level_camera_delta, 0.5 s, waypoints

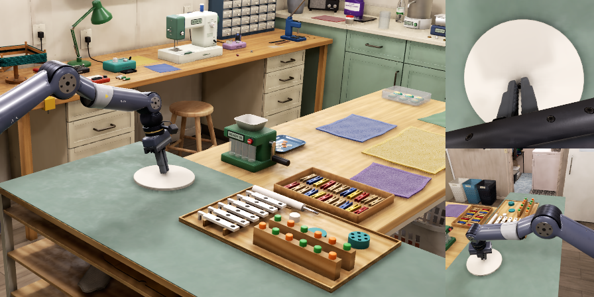R -160 833 2033, 24 97 -7, -35 2 -94, 8. Base. Camera 869, 1 35 94, 100 -4 0

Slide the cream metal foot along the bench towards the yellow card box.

R464500405498501501492 B500500500
